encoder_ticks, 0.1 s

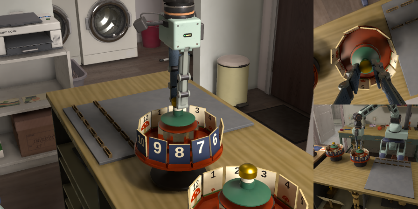R joints 12 43 -31 79 24 65 139, 522 -302 214, -1 1 -100, 10 100 1, 29. Torso joints 400. Base. Camera 119 -1088 582, 37 84 -40, 91 -42 -3
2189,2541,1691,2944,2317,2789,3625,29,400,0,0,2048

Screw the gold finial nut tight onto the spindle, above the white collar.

2189,2542,1691,2941,2315,2790,3626,44,400,0,0,2048
